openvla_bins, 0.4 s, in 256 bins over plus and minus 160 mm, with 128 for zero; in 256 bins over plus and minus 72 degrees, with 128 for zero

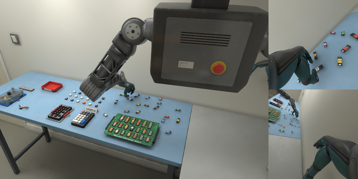R 688 -58 1066, 0 85 53, -60 -42 68, 96, tips 15 -12 123, 21 106 124, 4 106 125, -13 107 122. L -34 47 1404, -1 86 51, -59 41 -70, 13, tips 18 -27 106, 18 -66 108, 6 -44 74, -10 -41 66. Base. Camera 803, 1 -85 -52

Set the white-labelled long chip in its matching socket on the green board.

128 128 128 128 128 128 255 128 128 128 128 128 128 128 128 128 128 128 128 127 127 131 128 127 127 33 128 128 128 128 128 128 128 128 128 128 128 128 128 128 128
